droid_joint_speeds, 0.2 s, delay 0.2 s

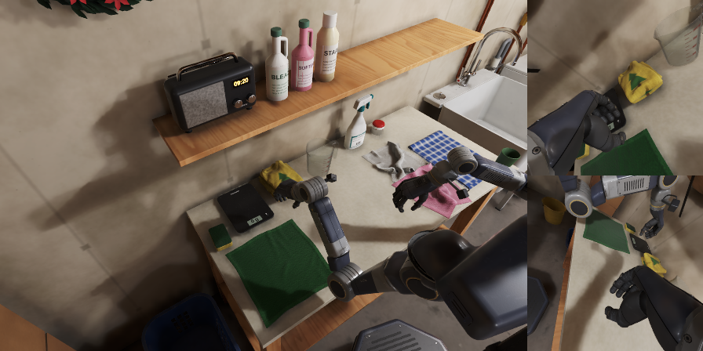R joints 37 62 -76 112 72 -76 -7, 386 -11 152, 0 0 -100, 26 96 0, 26, tips 15 26 124, 21 67 125, 4 67 125, -13 68 122, -28 70 109. L joints 34 36 -16 98 11 -91 2, 547 365 152, 8 2 -100, -96 -25 -8, 30, tips 15 -24 125, 21 -69 125, 4 -70 126, -13 -70 121, -28 -72 110. Torso joints 616. Base. Camera -140 632 1055, 67 -17 -72, -29 -96 -5

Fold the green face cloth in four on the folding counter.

[-0.03, 0.01, 0.00, 0.01, -0.02, 0.00, 0.04, 0.73, 0.000, 0.000, 0.000, 0.000, 0.000, 0.000, 0.000, 0.000, 0.000, 0.000, 0.000, 0.000, 0.000, 0.000, 0.000, 0.02, 0.00, 0.01, 0.00, 0.02, 0.00, -0.02, 0.68, 0.000, 0.000, 0.000, 0.000, 0.000, 0.000, 0.000, 0.000, 0.000, 0.000, 0.000, 0.000, 0.000, 0.000, 0.000, 0.000, -0.032, 0.145, 0.15]
